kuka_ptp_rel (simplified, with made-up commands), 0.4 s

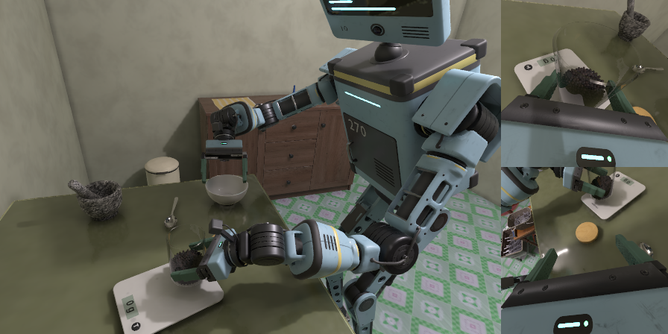R joints 78 29 -54 92 -96 61 -32, 563 -24 942, 16 76 -63, 98 -21 -1, 110. L joints 52 12 -7 79 -135 50 -32, 701 206 866, 77 -45 -45, -50 -86 1, 85. Torso joints 436. Camera 718 736 1374, -26 -85 -45, -96 28 3

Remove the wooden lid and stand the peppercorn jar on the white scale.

L: PTP_REL {A1 5.32, A2 -0.79, A3 -0.50, A4 -12.69, A5 2.96, A6 -6.23, A7 -5.47}
L: GRIP(74.6)
